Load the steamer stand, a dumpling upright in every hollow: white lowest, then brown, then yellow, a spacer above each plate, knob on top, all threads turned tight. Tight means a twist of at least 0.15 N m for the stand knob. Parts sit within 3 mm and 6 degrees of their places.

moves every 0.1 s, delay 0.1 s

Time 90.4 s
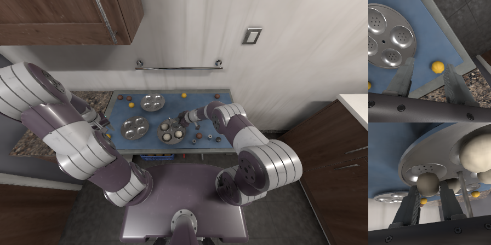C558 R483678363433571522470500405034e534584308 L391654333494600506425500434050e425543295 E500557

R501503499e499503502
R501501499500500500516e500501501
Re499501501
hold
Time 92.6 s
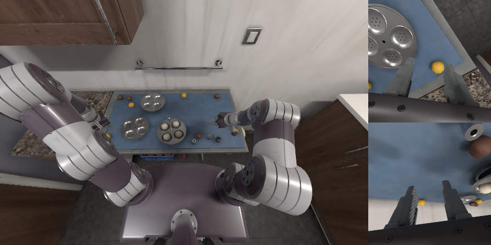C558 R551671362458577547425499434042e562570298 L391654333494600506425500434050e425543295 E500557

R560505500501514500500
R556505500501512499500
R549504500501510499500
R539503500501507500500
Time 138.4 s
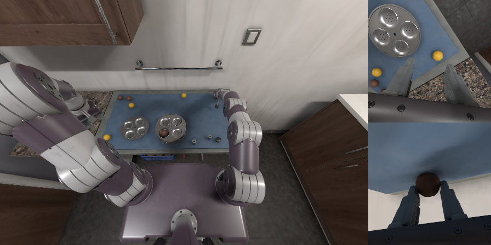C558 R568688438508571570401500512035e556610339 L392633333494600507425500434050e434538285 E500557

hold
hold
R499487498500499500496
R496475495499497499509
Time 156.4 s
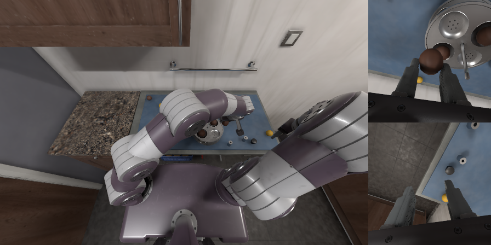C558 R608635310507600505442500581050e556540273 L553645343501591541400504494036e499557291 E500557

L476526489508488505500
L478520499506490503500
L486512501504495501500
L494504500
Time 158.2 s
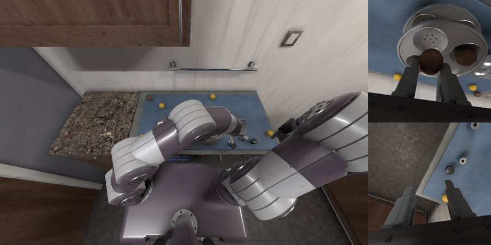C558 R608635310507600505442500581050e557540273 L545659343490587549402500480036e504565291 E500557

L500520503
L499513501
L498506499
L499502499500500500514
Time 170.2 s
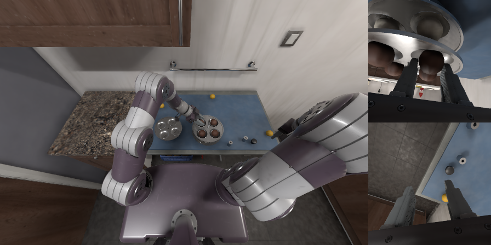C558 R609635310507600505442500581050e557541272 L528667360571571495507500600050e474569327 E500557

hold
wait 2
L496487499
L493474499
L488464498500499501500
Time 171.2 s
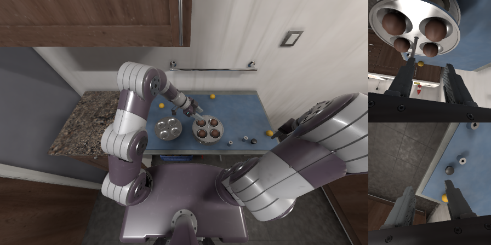C558 R609635310507600505442500581050e557541272 L527644359569572498503500600045e470551313 E500557

L544473485500496502500
L548497484500496502500
L548519484500495501497
L546531485500495501500
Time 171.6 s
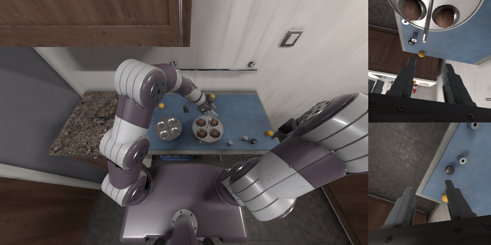C558 R609635310507600505442500581050e557541272 L546638353567574502496500600042e480551307 E500557

L543536485500495501500
L542537485500495501500
L542538485500495501500
L543537485501495501500
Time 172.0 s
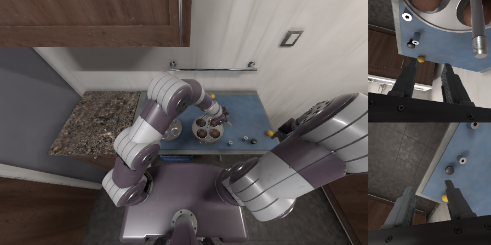C558 R609635310507600505442500581050e556541272 L566653346565576507489501599042e496562307 E500557

L542537485501495501500
L540534486500496501500
L536530488501497500500
L528524491501497500500
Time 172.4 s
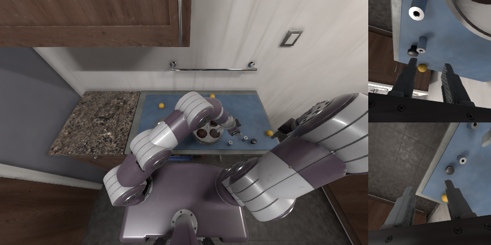C558 R608635310507600505442500581050e556541272 L586671340563577511482500598042e509577305 E500557

L519518493
L510509496
L503503499
hold
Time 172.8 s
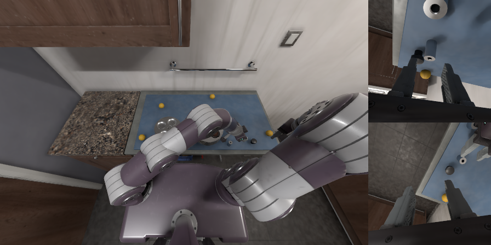C558 R608635310507600505442500581050e556541272 L592675338563577512481500598042e514583304 E500557

hold
hold
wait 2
L498499500
hold
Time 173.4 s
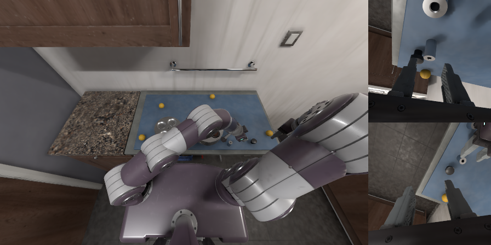C558 R608635310507600505442500581050e556541272 L592676338563577512481500598042e514583304 E500557

hold
hold
L502505499
L507511500
L510516501500500499500
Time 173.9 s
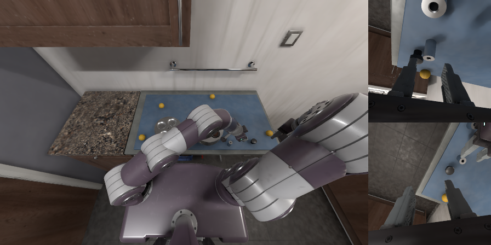C558 R608635310507600505442500581050e556541272 L593678338563577512481500598042e515586304 E500557

L512519501
L512518502
L511515502
L508511501
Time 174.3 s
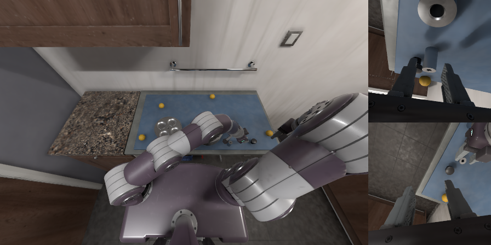C558 R608635310507600505442500581050e556541272 L598686339563577512481500598042e518596305 E500557

L505507500
L503503499
L501500499
hold
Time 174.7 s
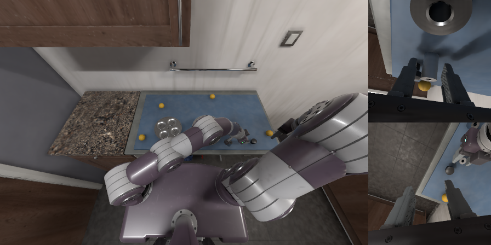C558 R608635310507600505442500581050e556541272 L601689340563577512481500598042e519600305 E500557

hold
hold
L499499500500500500460
L499499499500500500460
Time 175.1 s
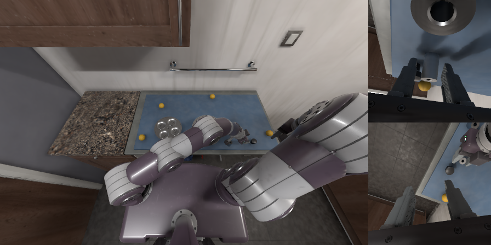C558 R608635310507600505442500581050e556541272 L601689340563577512481500598037e519600305 E500557

L498499499500500499463
hold
hold
hold
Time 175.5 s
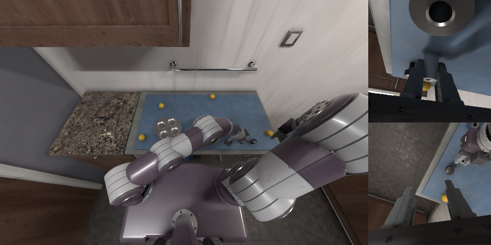C558 R608635310507600505442500581050e556541272 L601689340564576512481500598022e519600305 E500557

L498488499
L496474499
L488463500500502501500
L479457502500503501500
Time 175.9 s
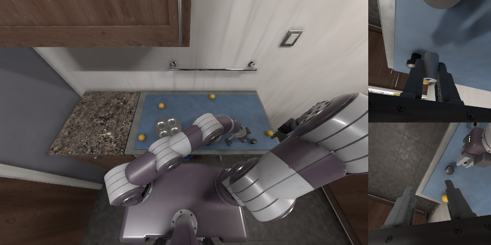C558 R608635310507600505442500581050e556541272 L599679340564576512482500598022e517591305 E500557

L468455503500504501500
L459456505500506501500
L455458505499507501500
L453460505499507501500
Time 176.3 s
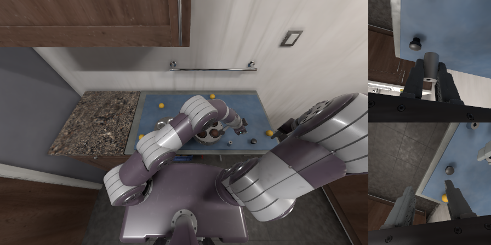C558 R608635310507600505442500581050e556541272 L584660343564576507489500599022e505570306 E500557

L452463506500507501500
L450467507500507500500
L447470507499507500500
L446474507499506501500
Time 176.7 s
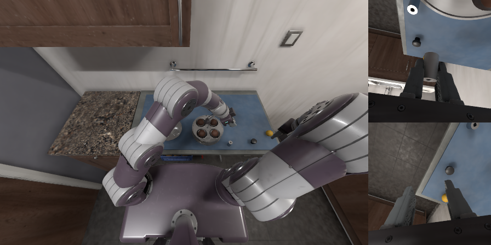C558 R608635310507600505442500581050e557541272 L559643346565576500500500600022e489556306 E500557

L448478507500506501500
L453482506500505500500
L463486505
L473490504499502501500
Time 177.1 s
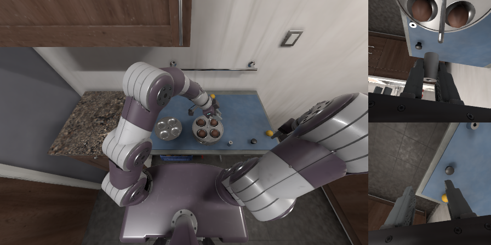C558 R609635310507600505442500581050e557541272 L543637349565576497505500600022e477549305 E500557

L485495502
hold
hold
hold
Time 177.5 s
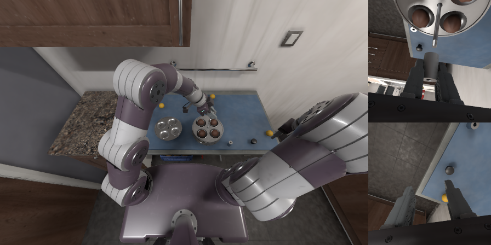C558 R609635310507600505442500581050e557541272 L539636350564577495507500600022e475548306 E500557

L497504500
L496509501
L497508501
L499505500
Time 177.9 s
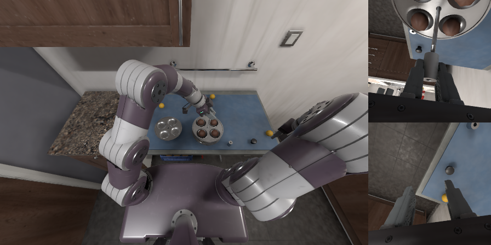C558 R609635310507600505442500581050e557541272 L539639350564577495507501600022e476549307 E500557

L499504499
L499504499
L498506499
L499508499
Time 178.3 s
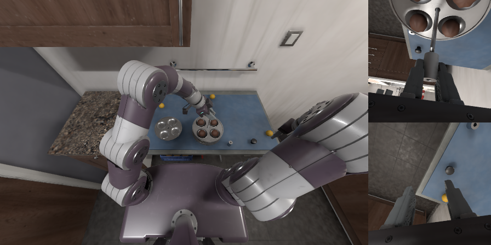C558 R609635310507600505442500581050e557541273 L539639351564576496507500600022e476550308 E500557

hold
hold
L499502499
L499497498
L500491498
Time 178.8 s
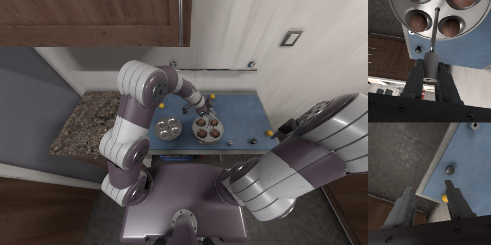C558 R609635310507600505442500581050e557541272 L539639350564577496506500600022e476549307 E500557

L501488498
L500491497
hold
hold
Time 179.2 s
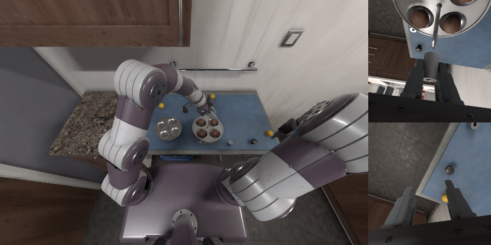C558 R609635310507600505442500581050e557541272 L539636350564577496506500600022e475548306 E500557

hold
L498504501
L498509502
L498509501
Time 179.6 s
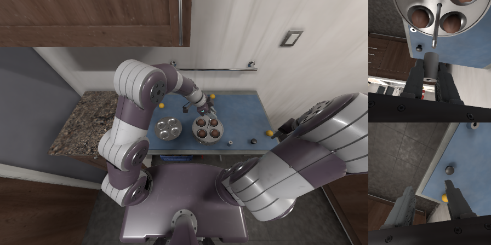C558 R609635310507600505442500581050e557541272 L539638350564577495507500600022e476549307 E500557

L498508500
L498505499
L498505499
L499506499
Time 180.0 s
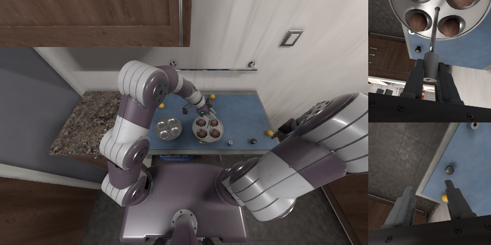C558 R609635310507600505442500581050e557541273 L539639351564576496507500600022e476550308 E500557

L500506499
L499506500
L499506500500500500500
L498506500
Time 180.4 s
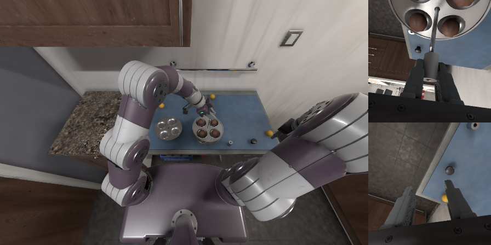C558 R609635310507600505442500581050e557541273 L539639351564576496507500600022e476550308 E500557

L497506500
L497506499
L497506498
L498506497
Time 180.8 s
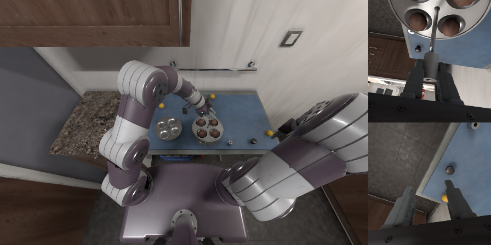C558 R609635310507600505442500581050e557541273 L539639351565576496506499600022e475550308 E500557

L499506497
L500506498
L501506499
L501506500
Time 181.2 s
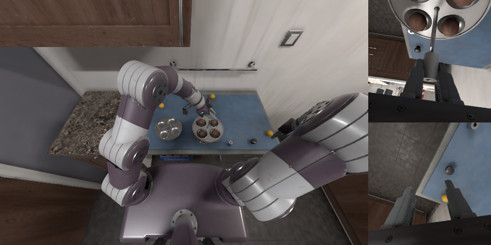C558 R609635310507600505442500581050e557541273 L539639351565576496506499600022e476550308 E500557

L500506501
L499506502
L498506502
L497506501
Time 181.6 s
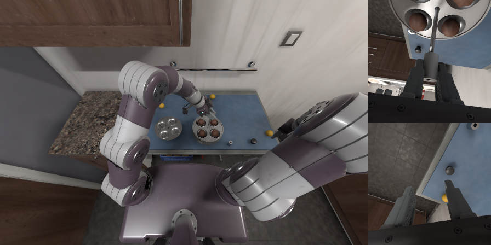C557 R609635310507600505442500581050e557541273 L539639351565576496507500600022e476550309 E500557

L496506501
L496506500
L496506498
L497506497
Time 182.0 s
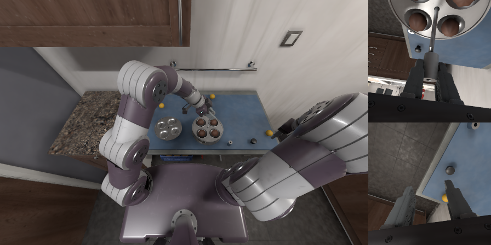C558 R609635310507600505442500581050e557541273 L539639351565576496507500600022e475550308 E500557

L498506496
L499506496
L500506496
L501506496
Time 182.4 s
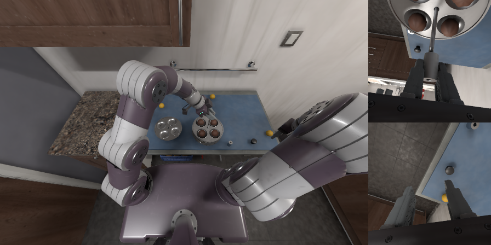C558 R609635310507600505442500581050e557541272 L539639351565576497506499600022e476550307 E500557

L502506497
L501507498
L500507499
L499508499
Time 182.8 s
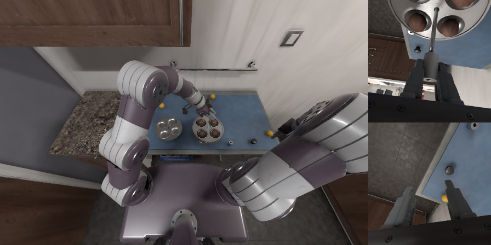C558 R609635310507600505442500581050e557541273 L539639351565576496506499600022e476550308 E500557

L499509499
hold
hold
L500503499
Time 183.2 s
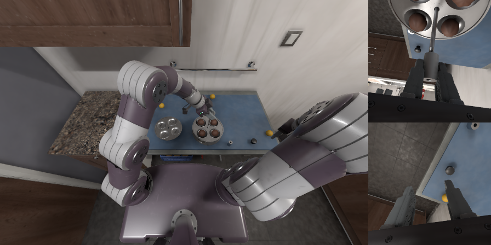C558 R609635310507600505442500581050e557541273 L539639351565576496507499600022e476550308 E500557

L500497498
L501491497
L500488497
L499491497
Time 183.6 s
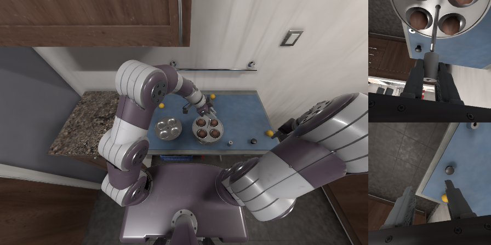C558 R609635310507600505442500581050e557541272 L539636350564577496506500600022e475548306 E500557

hold
hold
hold
L497504500
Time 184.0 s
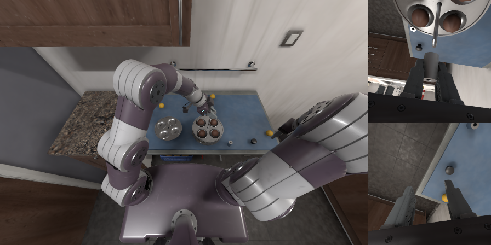C558 R609635310507600505442500581050e557541272 L539636350564577496507500600022e475548306 E500557

L495509500
L495509500
L497507500
L498504500
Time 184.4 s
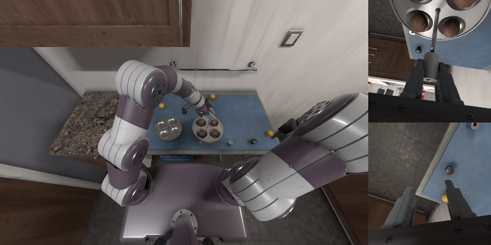C558 R609635310507600505442500581050e557541272 L538640350564577496507500600022e475550307 E500557

L499502499
L500501499
L500501499
L500500500
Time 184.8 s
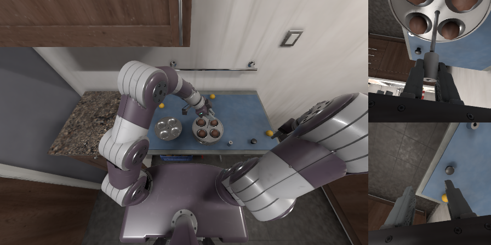C558 R609635310507600505442500581050e557541272 L538641350564577496507500600022e476550308 E500557

L499500501
L498499501
L498499500
L498499499
